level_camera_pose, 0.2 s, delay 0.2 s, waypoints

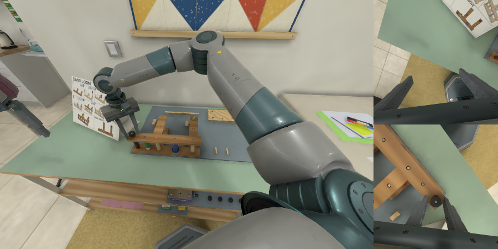R -263 441 407, 0 100 0, -80 0 -61, 42. L -568 331 271, 0 100 0, 88 0 47, 128. Base. Head -28 43. Camera 582, 0 69 73, 100 0 0
R434610352500600500420500439042 L358583318500600500588500547128 B500500500 E500500

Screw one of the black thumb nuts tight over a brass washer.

R434610352500600500514500401042 E503500
